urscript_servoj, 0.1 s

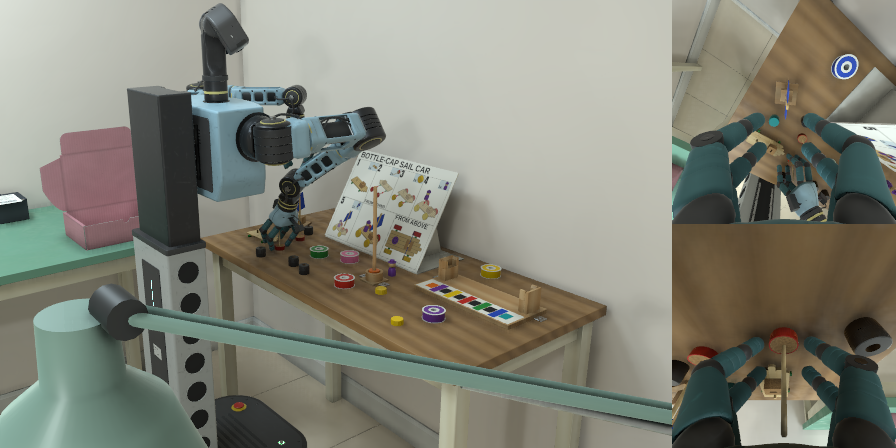R joints 94 5 -127 113 -118 32 120, 283 94 23, -2 42 -91, -100 -3 0, 41, tips 19 -28 131, 19 28 131, -19 28 131, -19 -28 131. L joints 97 57 -94 107 -86 91 -6, 462 239 212, 0 0 -100, 57 -83 0, 39, tips 19 28 131, 19 -28 131, -19 -28 131, -19 28 131. Torso joints 676. Base. Camera -817 -1606 719, 59 75 -30, 79 -62 0
servoj([1.6338, 0.0902, -2.2220, 1.9765, -2.0559, 0.5575, 2.0994]) # right
rq_move(163) # right
set_thumb([0.019, -0.028, 0.131]) # right
set_index([0.019, 0.028, 0.131]) # right
set_middle([-0.019, 0.028, 0.131]) # right
set_ring([-0.019, -0.028, 0.131]) # right
servoj([1.6997, 0.9975, -1.6339, 1.8661, -1.4930, 1.5925, -0.1031]) # left
rq_move(165) # left
set_thumb([0.019, 0.028, 0.131]) # left
set_index([0.019, -0.028, 0.131]) # left
set_middle([-0.019, -0.028, 0.131]) # left
set_ring([-0.019, 0.028, 0.131]) # left
set_torso([0.676])
set_base([0.000, 0.000, 0.0000])

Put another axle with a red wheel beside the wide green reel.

servoj([1.6330, 0.0903, -2.2222, 1.9760, -2.0587, 0.5581, 2.1004]) # right
rq_move(187) # right
set_thumb([0.019, -0.023, 0.130]) # right
set_index([0.019, 0.018, 0.129]) # right
set_middle([-0.019, 0.019, 0.129]) # right
set_ring([-0.019, -0.019, 0.129]) # right
servoj([1.6997, 0.9970, -1.6339, 1.8651, -1.4928, 1.5927, -0.1035]) # left
rq_move(164) # left
set_middle([-0.019, -0.027, 0.131]) # left
set_base([0.000, 0.000, -0.0001])
